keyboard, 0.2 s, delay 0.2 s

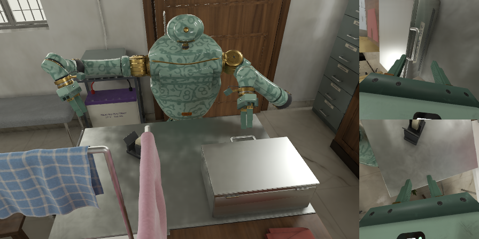R -428 570 853, 35 91 -23, 3 -26 -97, 40. L 253 621 795, -5 74 -68, -7 67 74, 65. Base. Camera 769, -2 59 81, 100 3 0

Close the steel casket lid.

L> d8 r7 w8 i5 e1 j2 z10
